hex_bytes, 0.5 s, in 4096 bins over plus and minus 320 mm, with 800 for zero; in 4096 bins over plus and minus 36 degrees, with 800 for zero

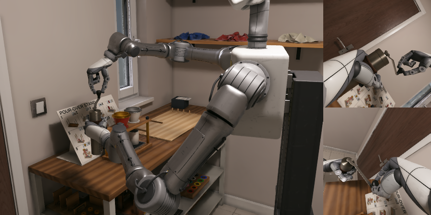R -281 299 1337, -2 100 3, -93 -1 -37, 9, tips 16 33 134, 17 67 135, 8 49 68, -11 47 60. L -277 398 1265, -4 -20 98, 98 17 7, 0, tips 18 -41 121, 22 -46 100, 6 -33 91, -9 -28 80. Base. Camera 1564, 0 27 96, 100 1 0

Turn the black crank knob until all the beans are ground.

A155F17EE800800800FFF800800800800800800800800800800800800802804804800800800FFF7FD809809800800800800800800800800800800800800
